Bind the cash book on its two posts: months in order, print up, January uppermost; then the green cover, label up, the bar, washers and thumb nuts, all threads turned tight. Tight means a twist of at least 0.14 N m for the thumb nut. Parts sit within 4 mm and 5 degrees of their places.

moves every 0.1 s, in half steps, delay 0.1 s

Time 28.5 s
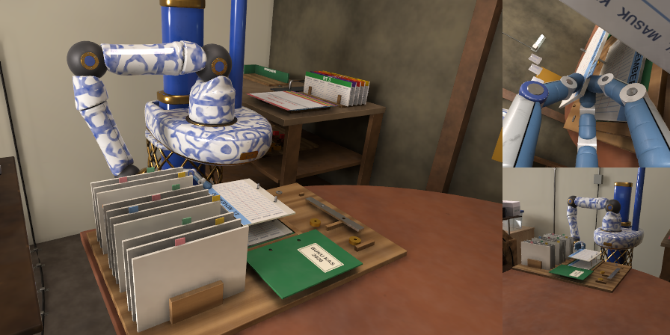C523 R479609470593494464506600497000t500490647i506504645m496504645e400534494

R502520501497500514500t500507496i492495495m508495495
R502518501498500512500t500499500i501500500m499500500
R500514500t500499500i501501500m499501500
R500508500t500499500i501501500m499501500
Rt500499499i501501499m499501499
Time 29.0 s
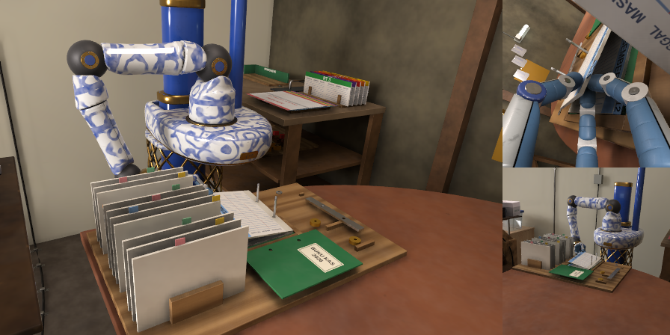C523 R479614470593502464496600495005t500487647i508506646m494506646e400533494

Rt500495500i505502500m495503500
Rt500494499i507503500m493503500
Rt500496500m492503501
Rt500499500m492501501
R496500501i502500501m494501501
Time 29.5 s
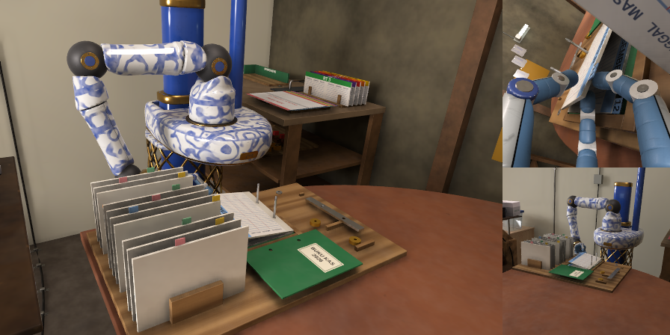C523 R479614470593502464496600495018t500481647i514509646m487510646e400534494

R490500503m495500501
R481498506
R471496511
R463486515499502502500m500498500
R461470516m502499500
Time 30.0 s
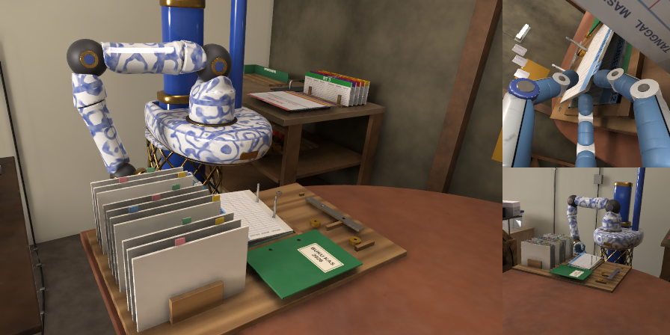C523 R475614472593502464496600496022t500482647i515509647m481510647e400533495

R464440513496500505500m503499500
R466408507495500509500
R470384500494502511500
R474372495492502512500
R478382484487494514500e554366527
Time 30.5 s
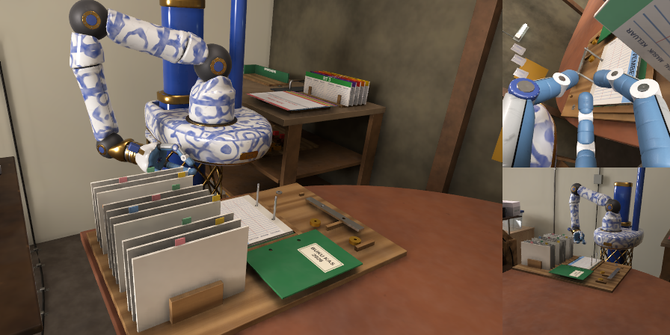C523 R466593474592508462488599492020t500482647i515509647m484509647e402510500

R481404470481484519500e559392514
R482436454475472523500
R485464440472460526500
R485484432469454529500
R486488430466452531500
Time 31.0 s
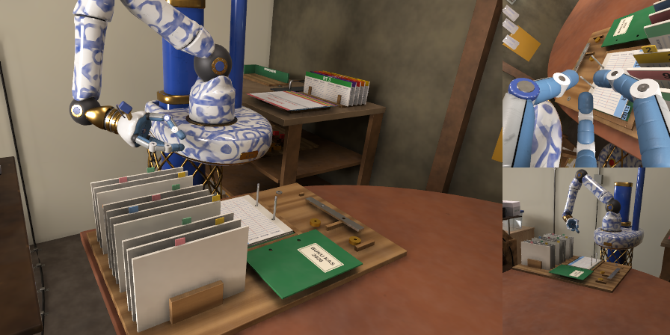C523 R461575464596522481473591469020t500482647i515509647m484509647e416485501

R488490430466452533500
R488490430466454533500
R488490430466454533500
R488488430467454533500
R490488431467454533500
